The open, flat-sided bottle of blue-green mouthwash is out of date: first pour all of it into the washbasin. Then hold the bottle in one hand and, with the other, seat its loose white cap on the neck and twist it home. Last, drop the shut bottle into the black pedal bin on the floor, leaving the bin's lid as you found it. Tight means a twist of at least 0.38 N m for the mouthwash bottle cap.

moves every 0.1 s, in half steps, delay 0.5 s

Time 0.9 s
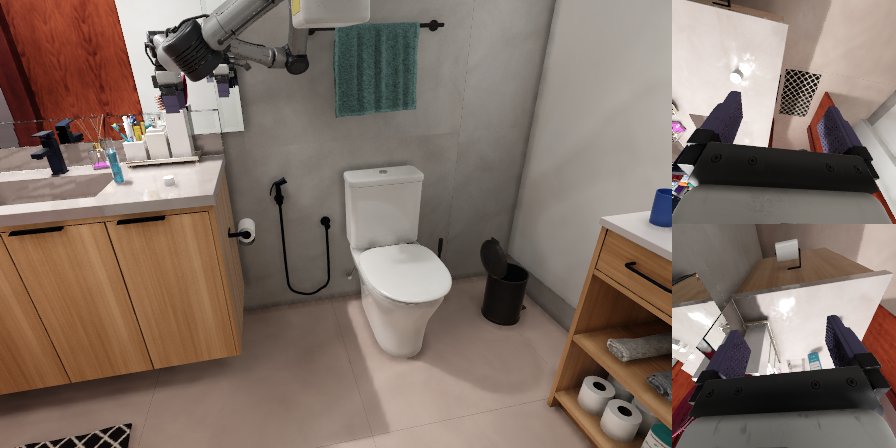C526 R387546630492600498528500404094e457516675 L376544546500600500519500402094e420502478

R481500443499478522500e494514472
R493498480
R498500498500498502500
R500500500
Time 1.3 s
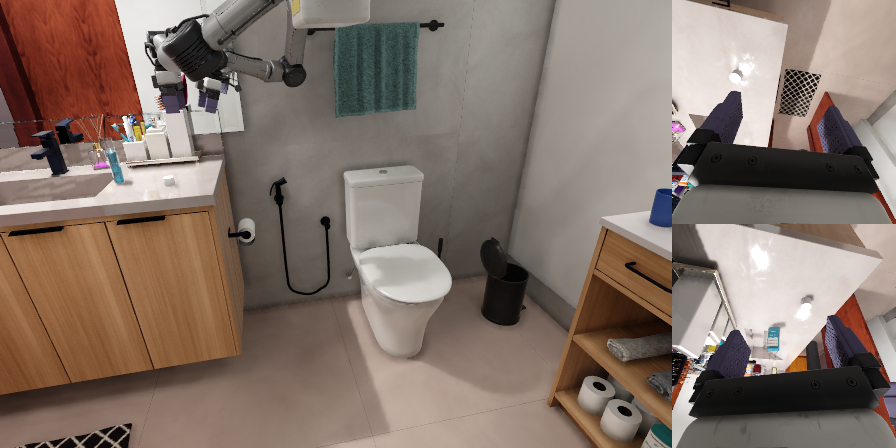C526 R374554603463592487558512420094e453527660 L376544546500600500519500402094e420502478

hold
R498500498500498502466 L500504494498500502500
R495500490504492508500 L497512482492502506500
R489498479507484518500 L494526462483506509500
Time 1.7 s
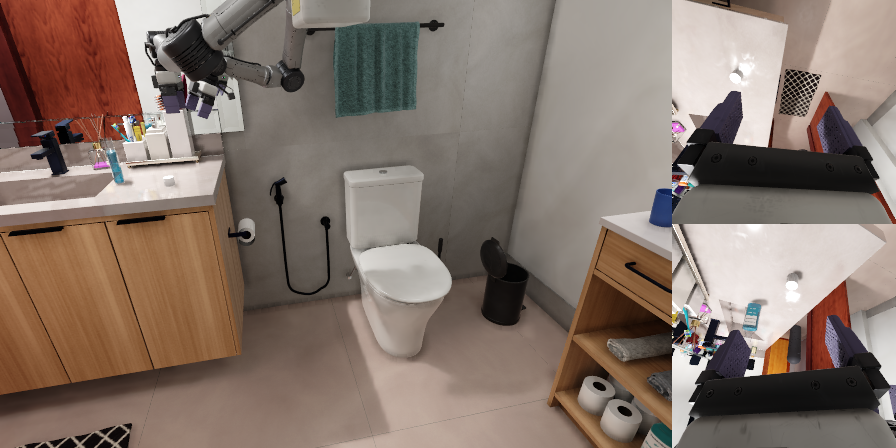C526 R372554595456588483564518426094e452529657 L376544546500600500519500402094e420502478

R482496465510474531500 L491542435473508517500
R476494453516464541500 L491554413463512522500
R475492441519456549500 L492562395455516526500
R478486431523452555500 L492558387451520525500e512494457
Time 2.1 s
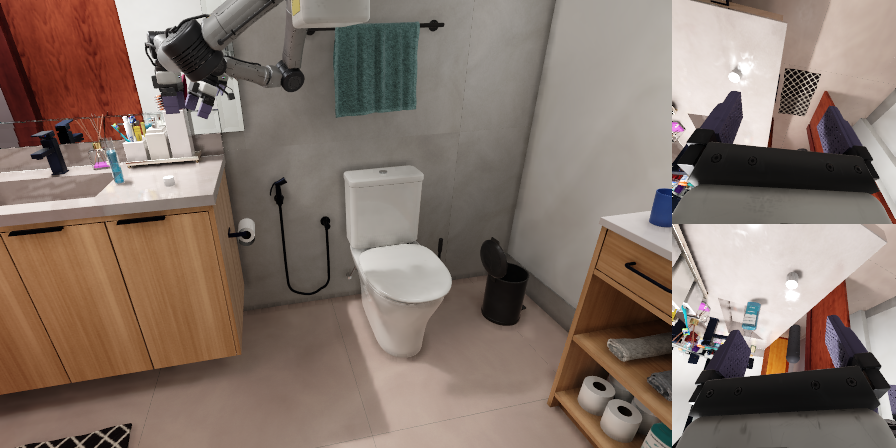C526 R372554595455587483565519427094e452529657 L376545545499600499519499402094e420502478

R486480425525450557500 L498550386447522525500e510490458
R494476422525452559500 L500540390445524523500e510492464
R504472422525452559500 L505534398445524519500e510496468
R516470419525452559500 L507524402445524515500e509494472
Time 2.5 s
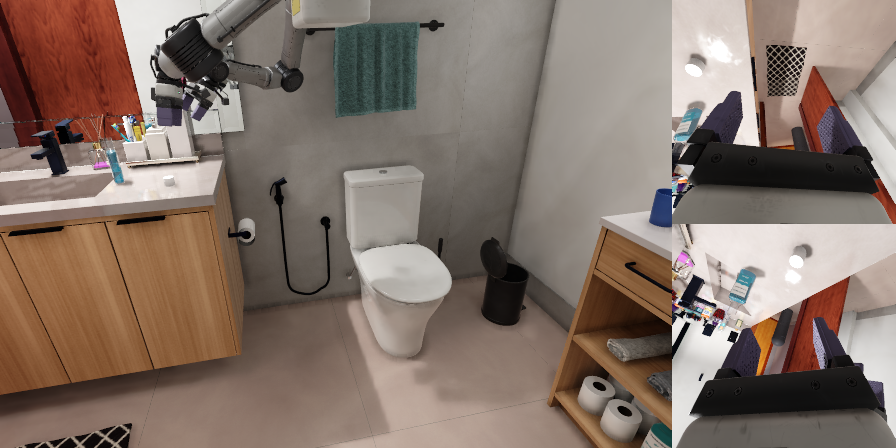C526 R367553585435573477572548450060e450529656 L373556527482594472512474404094e423503470

R526468419525454559500 L509516408445526513500e507494476
R534468418525456559500 L512512417445528511500e507494480
R544470418525458561500 L516508427445528509500e505496484
R554470421525458561500 L516502433445528509500e505496486
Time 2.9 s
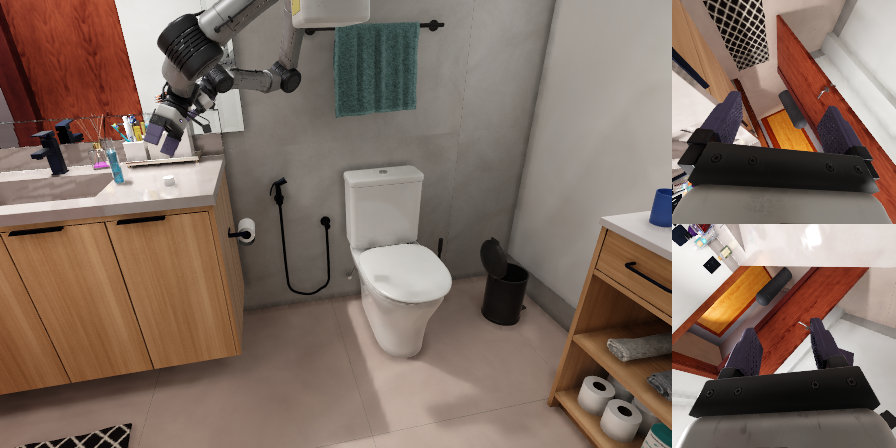C526 R365549570421550465558580482060e449530654 L373565505462575446504443418094e425501463

R564474423525458561500 L517500441446528507500e511502487
R570476424523458563500 L519500449446528505500e525516479
R580480426521460565500 L522500457446528503500e540528472
R588482431520460567500 L526502461444530503500e546530468
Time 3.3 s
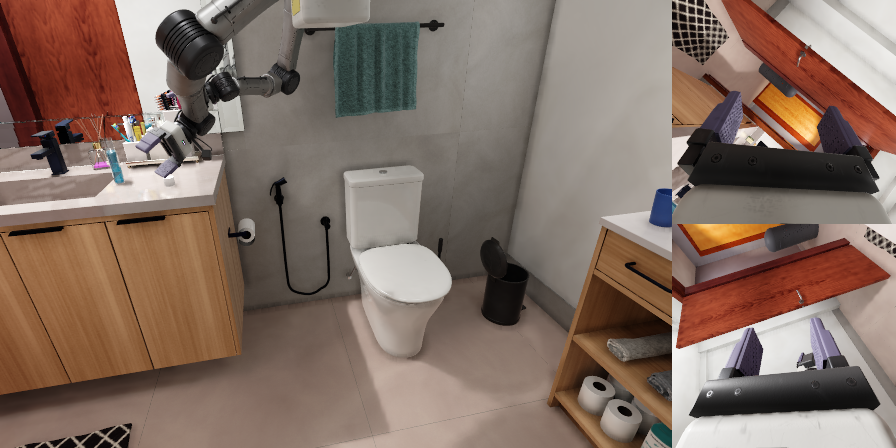C526 R372541550421518441510598517060e448532649 L376569484441540430497412453094e427500457

R592488437521460565500 L528500469446530503500e546526468
R595496441519460565500e598534429 L529502478446532501500e548524469
R601502445516460567500e586524436 L531506482446532501500e550522469
R605506452514460569500e544512462 L535510486446532501500e550520471
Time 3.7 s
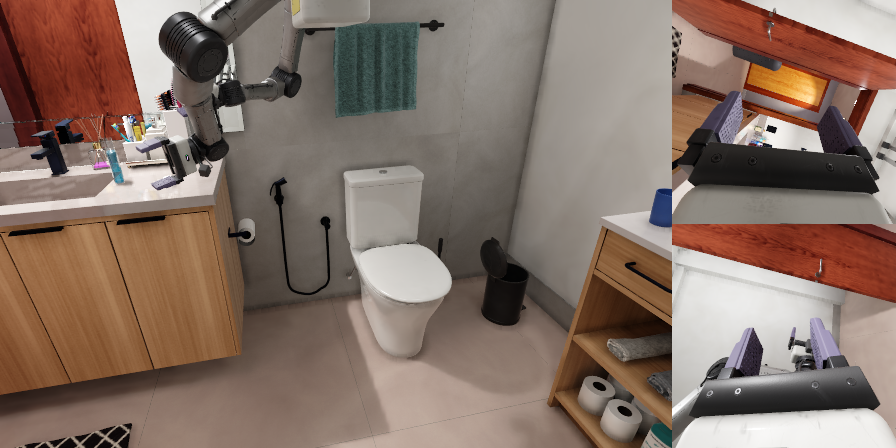C526 R385536535437499422464589529060e450534645 L379569473426512434495401488094e429501454

R602512461512460569500e513504485 L536512494446534501500e550516469
R604518468510460567500 L540514496448534501500e552514469
R606526472508458567500 L546518496448536501500e554512469
R603532479508458569500 L552522501450536501500e554510471
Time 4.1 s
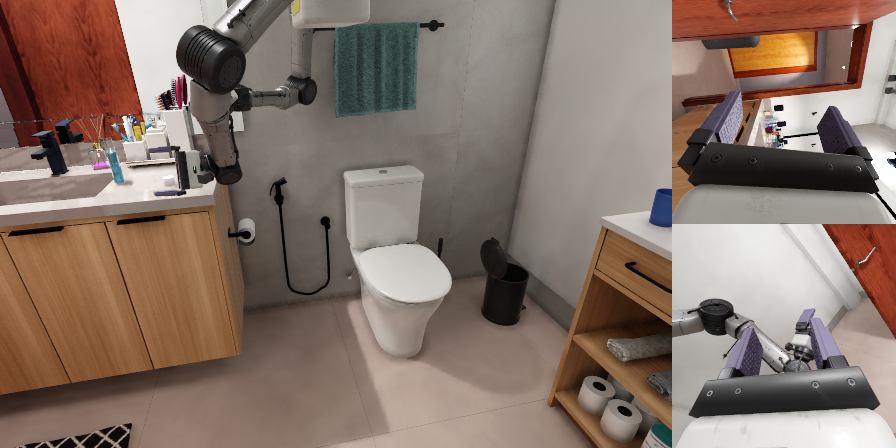C526 R409534520471487405415549519060e469542630 L386569466411484456499406535094e442508445

R599538489508458569500 L556524501450538501500e556506471
R592546497506458566500 L562530503450540501500e556504473
R586552503504456566500 L570532502452540501500e556502473
R580556510504454566500 L578534500454542500500e547498475
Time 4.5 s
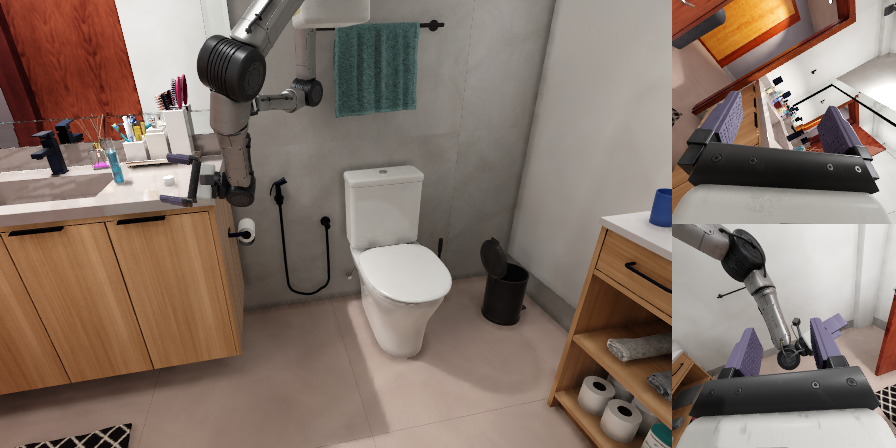C526 R432538512507490401400499493060e470543628 L395573465404472490514428568094e453511439

R571560516504454566500 L584536497456544502500e537492478
R561562521503452564500 L591536493456546502500e533492480
R551566529503450562500 L599536489458546502500e537490478
R540566534503450562500 L601534483462546502500e531490480
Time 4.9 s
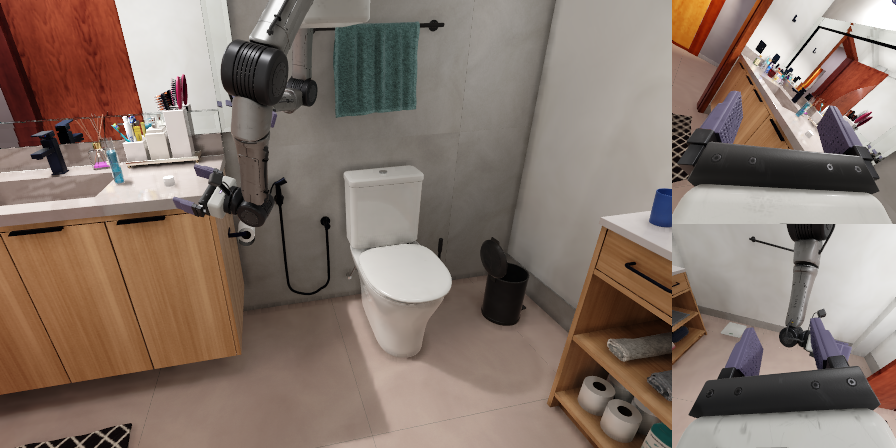C526 R452548510539506408421452463060e464542629 L409579466407475528537457583094e466513433

R530566538501450560500 L593530485468542500500e525490483
R518566539501448560500 L577524486474536501500e523492487
R506566540503446560500 L557518489482526501500
R494562544505446558500 L534510494490516499500
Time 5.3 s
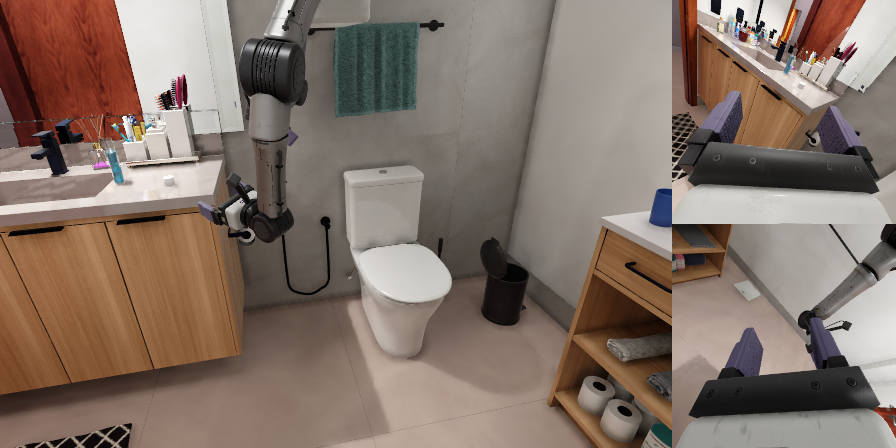C526 R465559514558529424463427443060e458541629 L426586464421487559561482577094e472512429

R480558545505446556500 L514504499
R470556544505444556500
R460550544505444554500
R450542543507444554500
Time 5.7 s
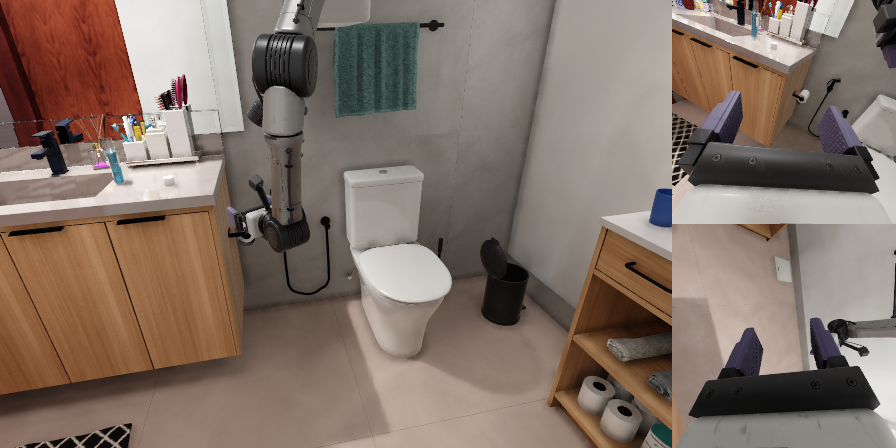C526 R471574522562559449522424440060e448539628 L445592461441502581581499559094e478509425

R440536541509442555500e422462468
R436530537511444551500e399442450
R434524531510452545500e401434441
R446518527508462536500e425442448
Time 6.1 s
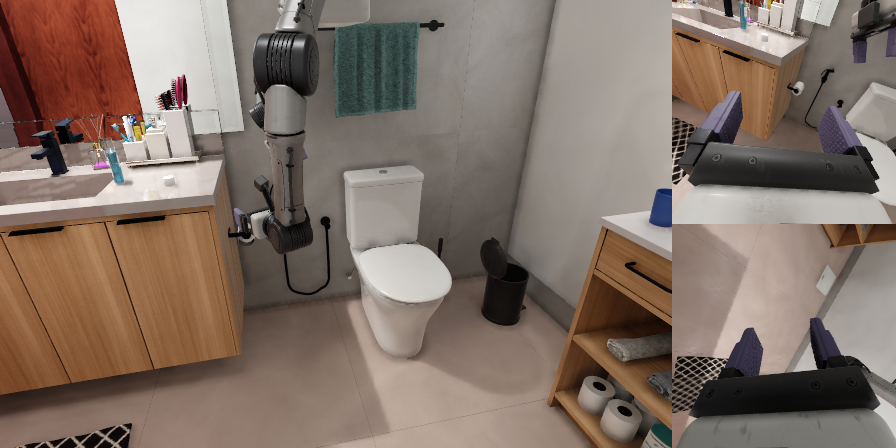C526 R465588533544587477578451462060e434534623 L448593460445505583583500555094e479509425

R465510520507474524500e460464466
R479506511505484514500e485486485
R492504504502492506500
hold
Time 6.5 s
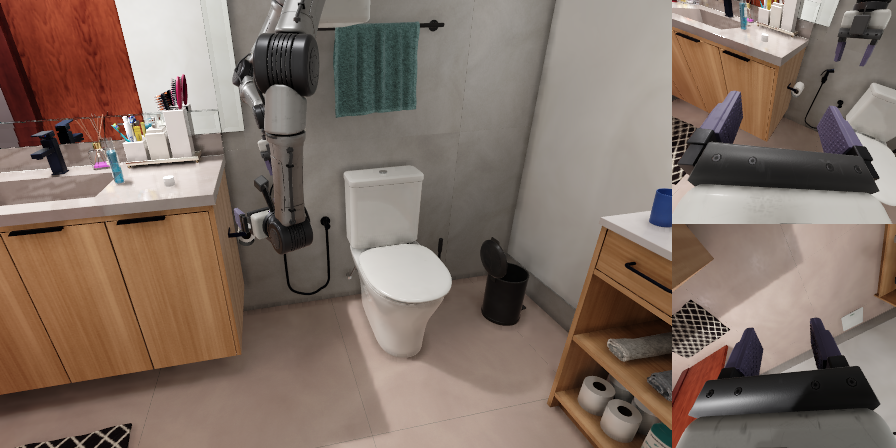C526 R453595541516599495598483494060e420527617 L448593460445505583583500555094e479509425

hold
hold
B501500497
B504500492
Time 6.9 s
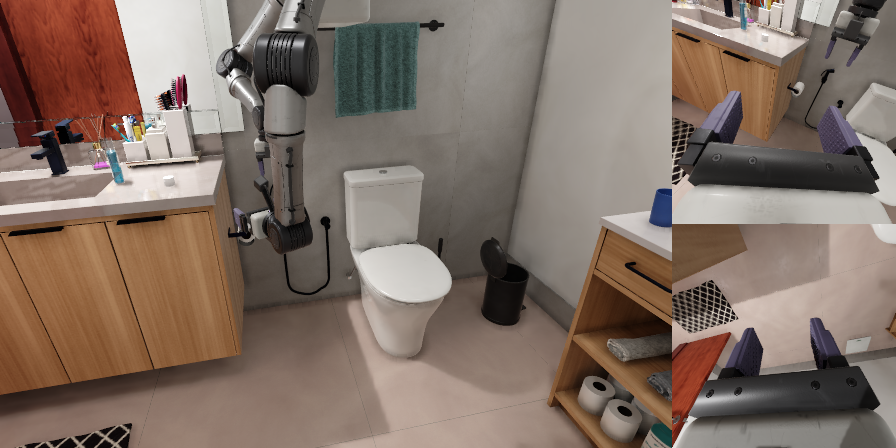C526 R445597544500600500599500512060e409518610 L448593460445505583583500555094e479509425

B507500485
B510500478
B513500472
B517501466
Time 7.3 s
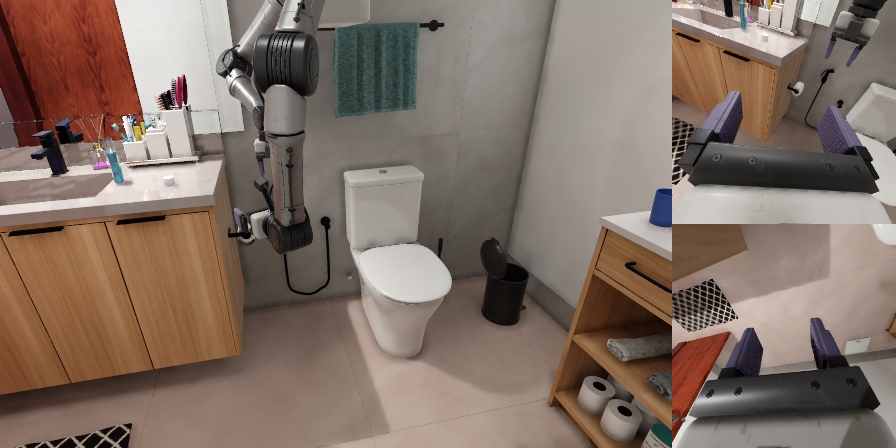C526 R446597544500600500599500511060e409518610 L448593461445505584584500555094e478509425

B521502459
B524502453
R498498502 B527503448
B531505442
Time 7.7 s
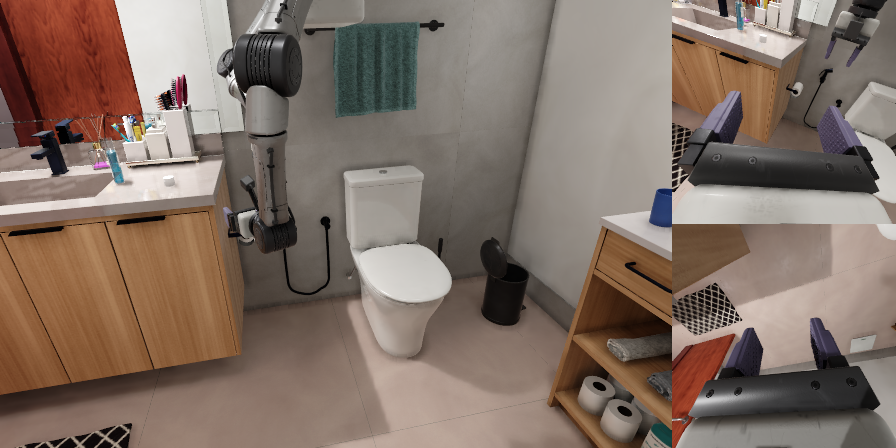C526 R442597546500600500600500506060e409518613 L440593462449505586586500551094e471509425

B535507437
B537510433
B540513430
B542515426
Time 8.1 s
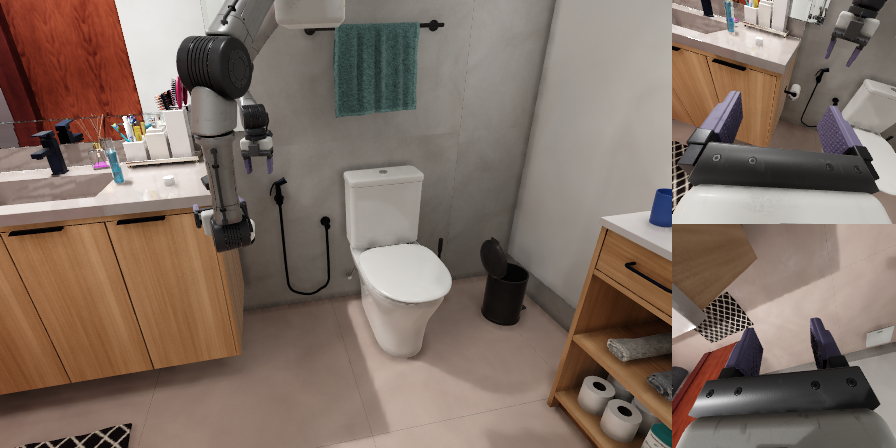C526 R430597552500600500600500491060e408518623 L415593469463505593593500537094e438509428

B544519423
B545523420
B545526418
B545529417
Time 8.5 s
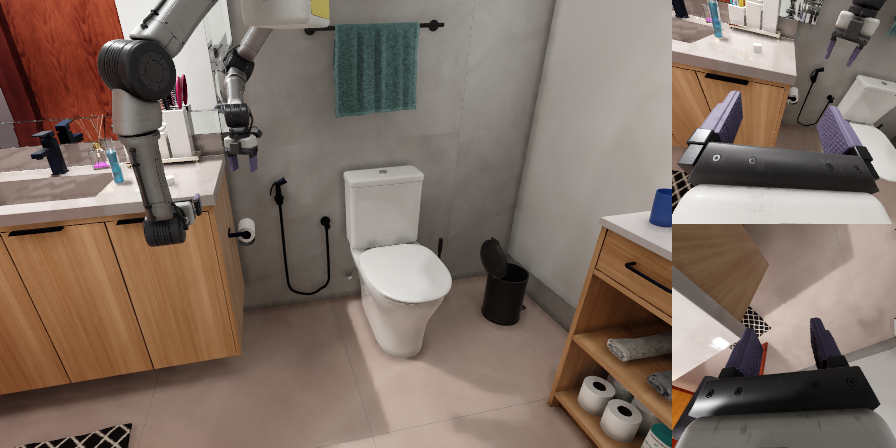C526 R417597558500600500597500474060e407518631 L388593479480505598598500520094e409509433

B543533416
B541536416
B539538417
B536540417
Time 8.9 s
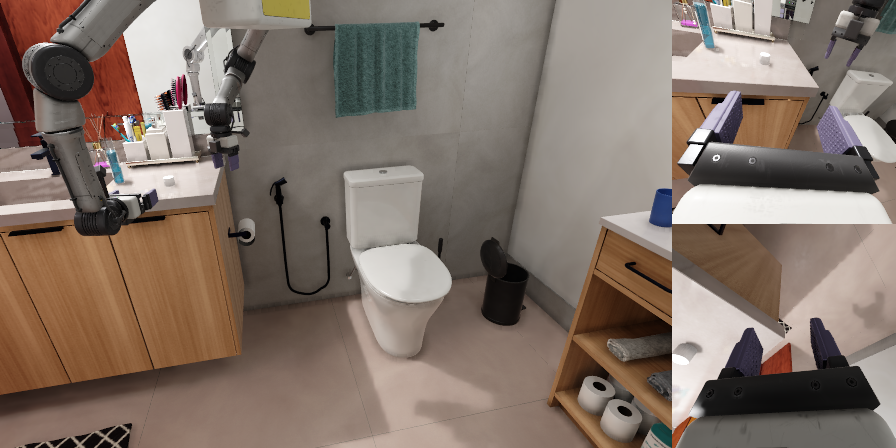C526 R399597565500600500588500452060e407518639 L353593495503505600600500497094e363509446

B532541418
B528541420
B525541423
B521540427
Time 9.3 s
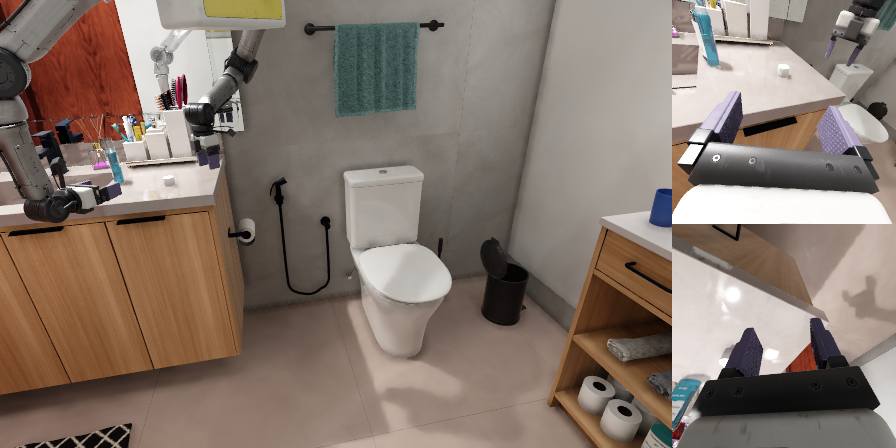C526 R382597571500600500573500431060e409518642 L319593516529505596596500471094e317509467

B517539430
B514536433
B511533438
B508530443
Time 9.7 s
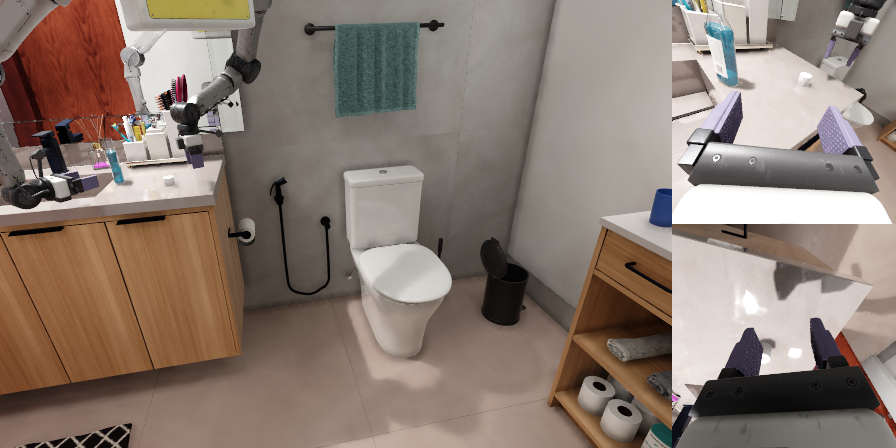C526 R367597577500600500551500414060e412518637 L292593541554505584584500446094e272509498

B506528447
B504524453
B503521460
B502517466
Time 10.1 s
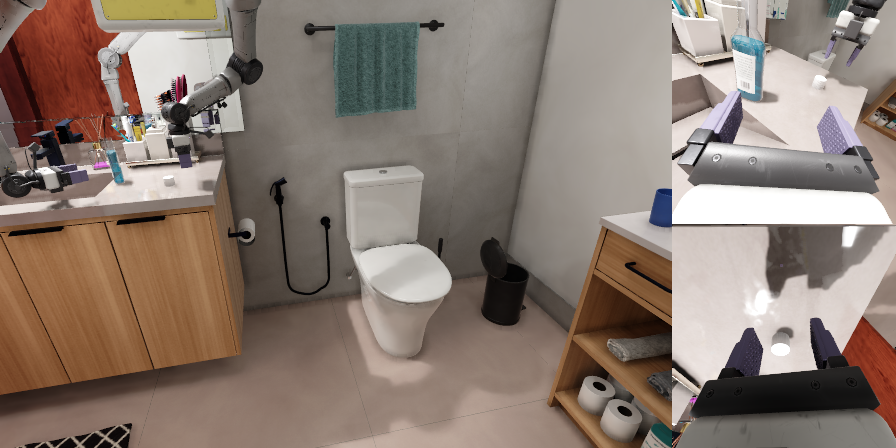C526 R359597579500600500532500405060e416518629 L278593559570505571572500430094e250509521

B501514472
B500510478
B500507485
B500504492
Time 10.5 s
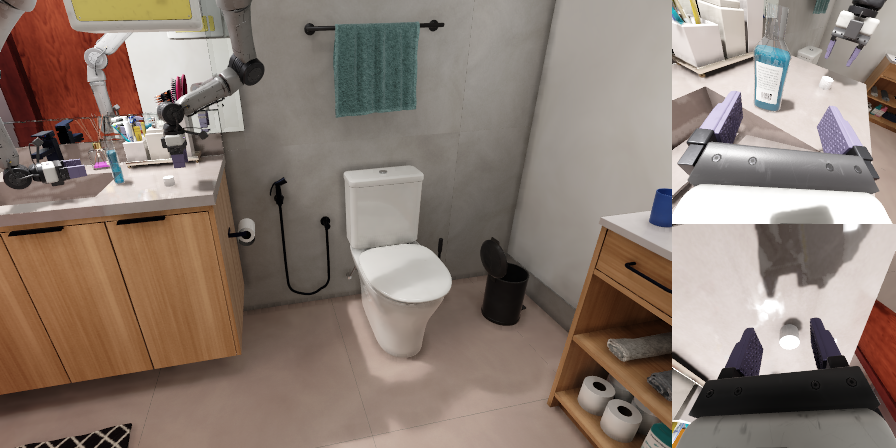C526 R355597579500600500518500402060e418518620 L272593571579505561561500420094e238509538

hold
hold
hold
hold
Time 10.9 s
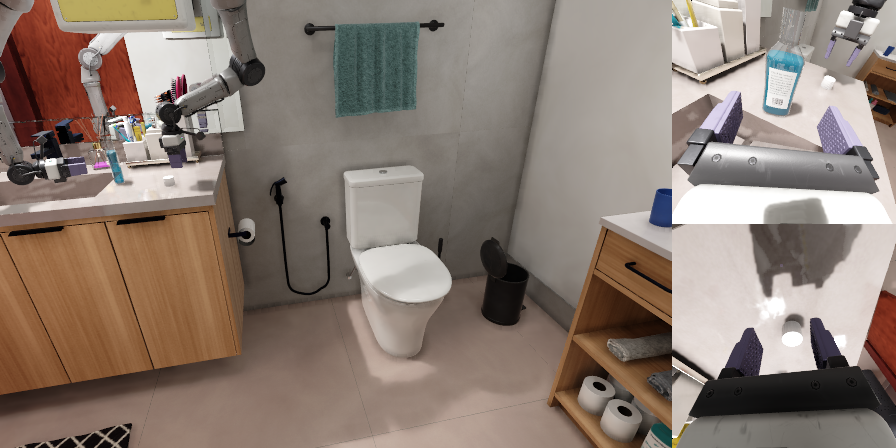C526 R354597579500600500511500401060e420518616 L270593577583505555555500416094e235509546

hold
L512502507500502500500
L525504517
L542508530500506500500
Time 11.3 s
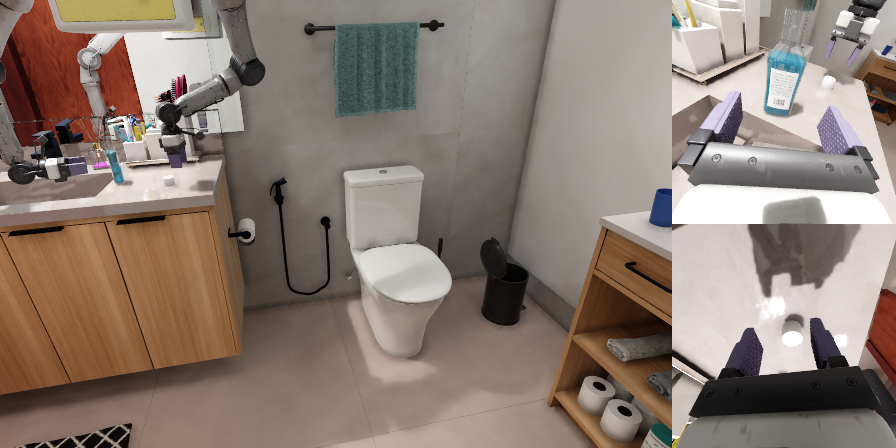C526 R354597579500600500511500401060e420518615 L270593577584505555555500416094e234509547

L556510539500508500500
L562510541500506500500
L560510537500504500500
L552510533
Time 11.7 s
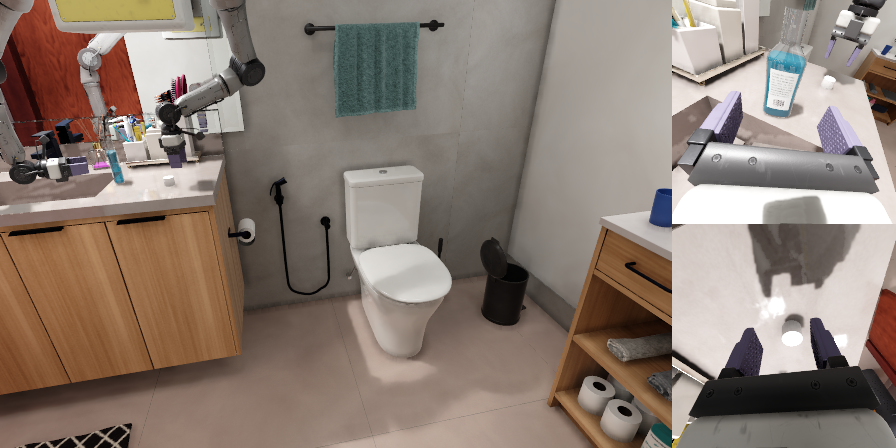C526 R354597579500600500511500401060e420518615 L273593579584505554554500416094e235510548

L545510528
L533508518
L521504511
L510502505
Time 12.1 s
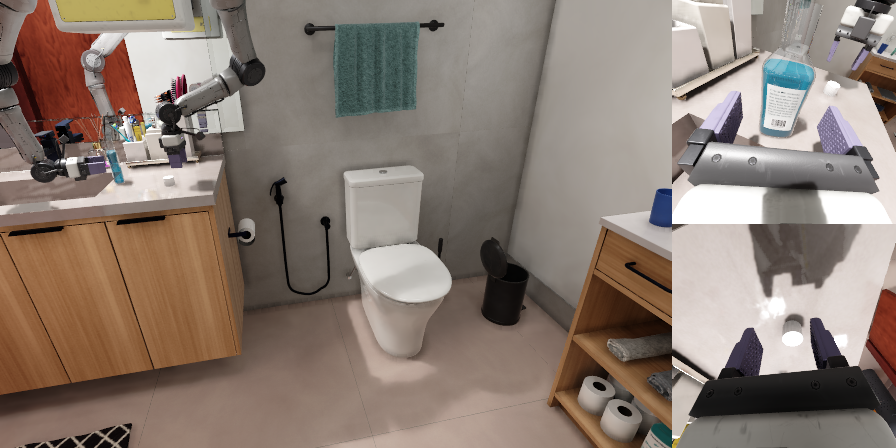C526 R354597579500600500511500401060e420518615 L285596587587505550550500413094e240513554

L502500502
hold
hold
L500500500500500500460
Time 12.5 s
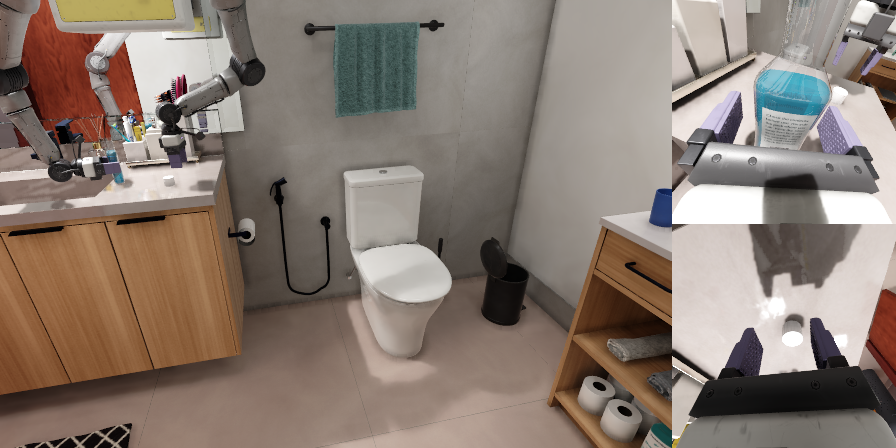C526 R354597579500600500511500401060e420518615 L293597592587505550550500413094e243515557

L500500500500502500460
L500500500500500500460
hold
L500500500500500500460
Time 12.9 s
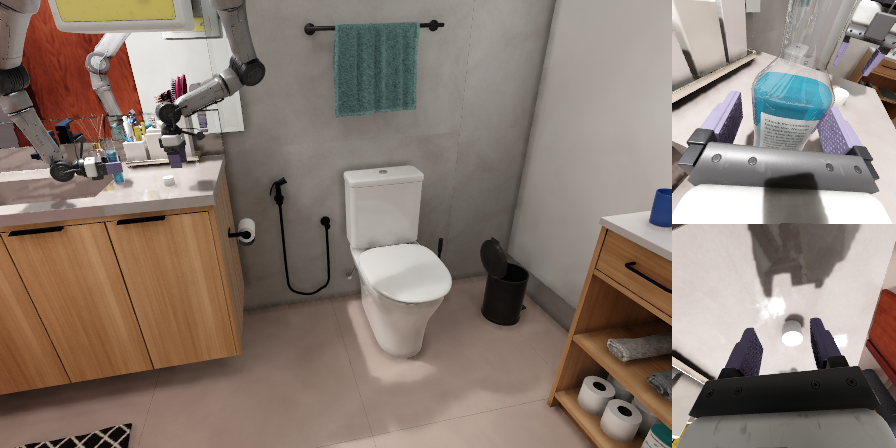C526 R354597579500600500511500401060e420518615 L293597592587505550550500413094e243515557

L500500500500500500460
L500500500500500500460
L500500498500500500460
L500500500500500502490
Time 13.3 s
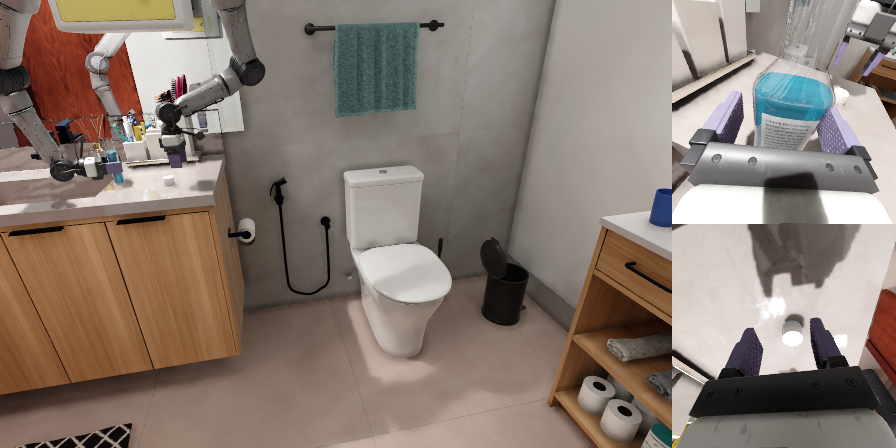C526 R354597579500600500511500401060e420518615 L293597592587505550550500413083e243515557

L500500500500500500490
L498496500500500500490
R498500500 L496486498
R494500500 L490474497498496500500
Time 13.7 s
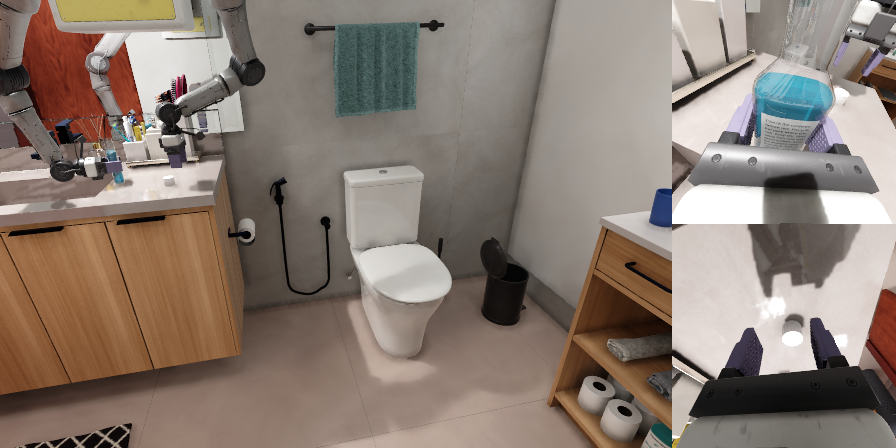C526 R354597579500600500511500401060e420518615 L293597592587505549550500413061e243515557

R492500498 L482468497496490498500
R492500496 L476468497496484496500
R490498495 L472472495494478494500
R488498497498500500500 L470480492492472492500
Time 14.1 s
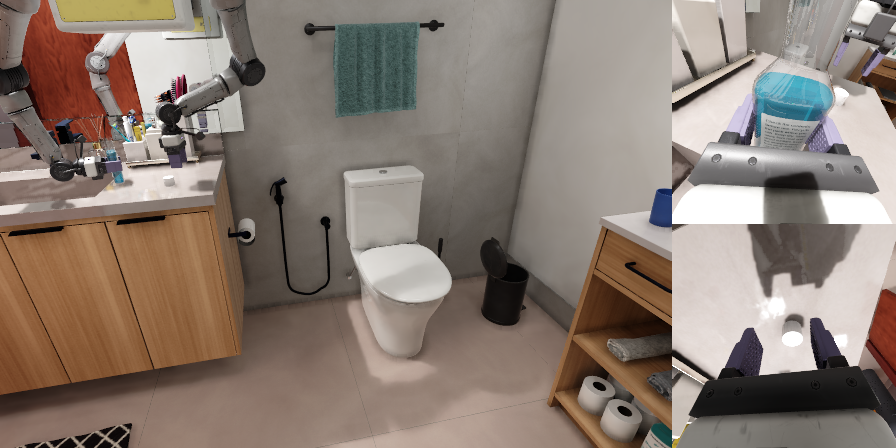C526 R354597579500600500511500401060e420518615 L293596592587505550550500413061e242514557

R488500497 L468486492492468492500
R490500497 L468492492491466489500
R490500497 L468492492491466489500
R488498497 L468494492493466490500
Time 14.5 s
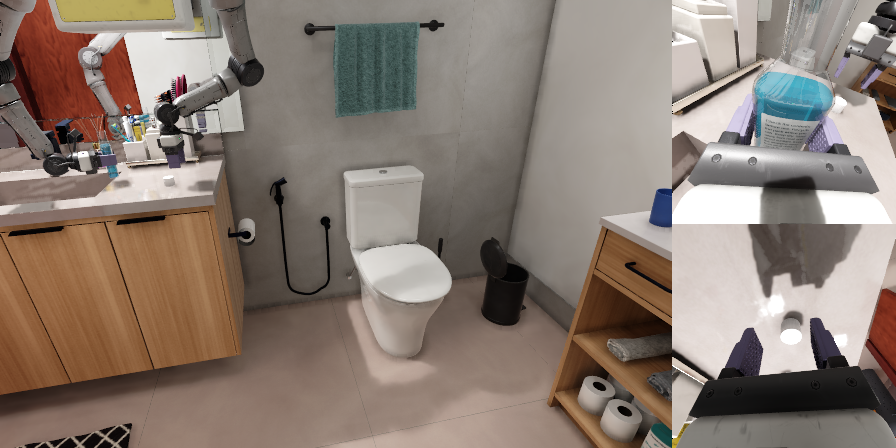C526 R352597579500600500511500401060e418518615 L289590591582505557557497418061e236509554

R488498497 L468496492493468488500
R490498497 L470498494493470486500e499502484
R490500497 L472500499493470484500
R488500497 L472504500493470480500
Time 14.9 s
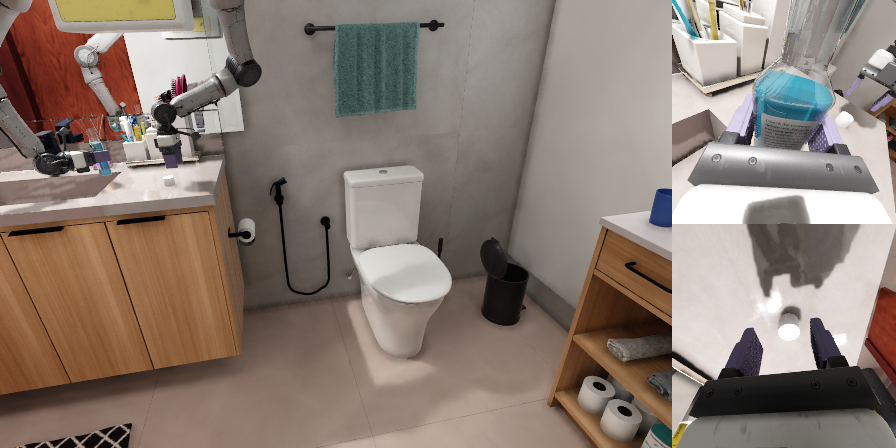C526 R350597578500600499511499401060e416519615 L282587590564504577577486437061e232507544

R488498497 L474508499493472478500
R490498497 L474508499495472478500
R490498499 L474508501495472478500
R488500497 L474508501495472478500
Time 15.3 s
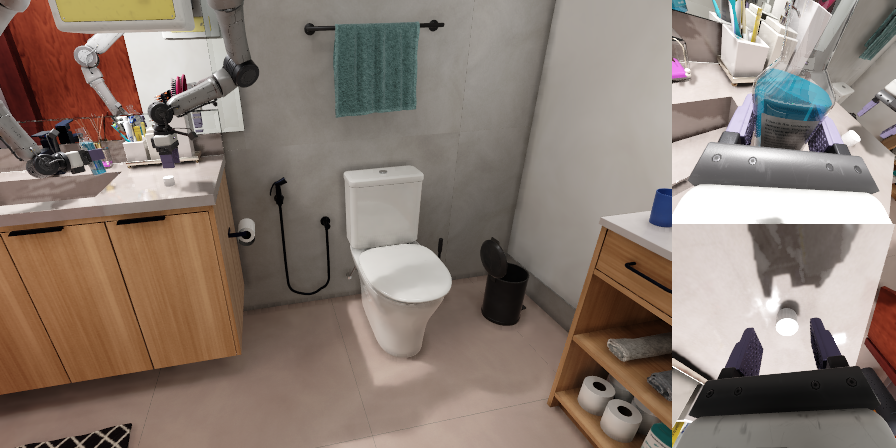C526 R347596577500600499511499401060e414519614 L275587588544503590587474458061e231507540

R488500499 L474508499493472478500
R490498499 L474508499495474478500
R490498499502500500500 L476508499495478480500
R492500500 L482506499497484486500
